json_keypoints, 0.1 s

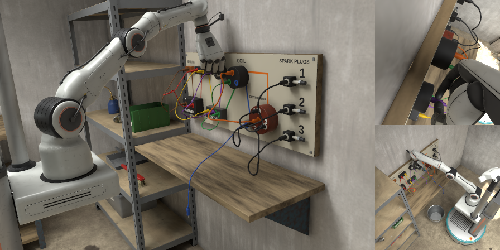R 791 218 1131, 23 47 -85, -10 -86 -50, 0, tips 19 53 154, 26 77 158, 9 64 89, -14 61 79, -31 60 72. Base. Camera -118 -1049 1315, 49 83 -26, 85 -52 -7
{"arm": {"points": [762.5, 162.0, 1232.9, 791.5, 226.8, 1135.6, 789.6, 209.5, 1125.7], "thumb": [19.4, 52.6, 154.1], "index": [25.9, 77.5, 157.9], "middle": [9.4, 64.2, 88.6], "ring": [-14.1, 61.3, 78.8], "little": [-31.4, 59.6, 71.7]}, "base": [0.0, 0.0, 0.000]}

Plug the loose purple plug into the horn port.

{"arm": {"points": [766.7, 161.5, 1232.7, 795.5, 226.3, 1135.4, 793.7, 209.0, 1125.4], "thumb": [27.8, 77.0, 140.3], "index": [32.1, 51.7, 140.4], "middle": [9.4, 64.0, 88.3], "ring": [-14.3, 61.3, 78.4], "little": [-31.1, 59.4, 71.5]}, "base": [0.1, 0.1, 0.000]}
